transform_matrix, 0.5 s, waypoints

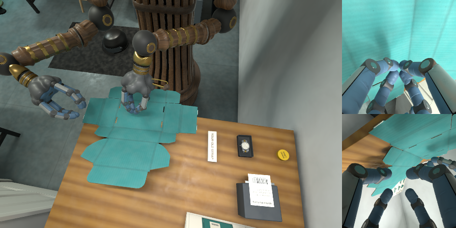R 671 -216 913, 28 81 -52, -32 59 74, 46, tips 0 -33 179, 32 0 179, 0 32 178, -32 0 179. L 611 1 865, 51 -20 -84, 64 74 22, 8, tips 0 14 179, 14 0 179, 0 -14 179, -14 0 179. Base. Camera 881 234 1531, -38 -10 -92, -17 98 -4
right matrix: -0.904 -0.318 0.285 0.671 0.046 0.590 0.806 -0.216 -0.424 0.742 -0.519 0.913; gripper: 0.046; thumb: 0.000 -0.033 0.179; index: 0.032 0.000 0.179; middle: 0.000 0.032 0.178; ring: -0.032 0.000 0.179
left matrix: -0.575 0.637 0.513 0.611 0.643 0.740 -0.197 0.001 -0.505 0.216 -0.835 0.865; gripper: 0.008; thumb: 0.000 0.014 0.179; index: 0.014 0.000 0.179; middle: 0.000 -0.014 0.179; ring: -0.014 0.000 0.179
base: 0.000 0.000 0.000

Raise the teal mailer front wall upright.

right matrix: -0.967 0.030 0.253 0.742 0.231 0.519 0.823 -0.204 -0.107 0.854 -0.509 0.900; index: 0.033 0.000 0.179; middle: 0.000 0.033 0.179; ring: -0.033 0.000 0.179
left matrix: -0.474 0.569 0.672 0.607 0.669 0.729 -0.145 -0.005 -0.572 0.381 -0.726 0.848
